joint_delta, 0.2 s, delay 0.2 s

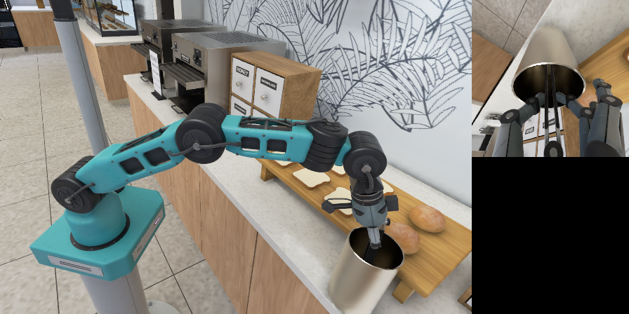R joints -1 53 44 1 61 -90, 742 6 220, 38 0 -92, 0 100 0, 11, tips 0 -14 121, 19 66 121, 0 13 122, -19 66 121. Camera 502 -450 685, -15 82 -55, 98 21 5

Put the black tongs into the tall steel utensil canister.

R500501504500495500489t500509496i500500500m500485494r500500500
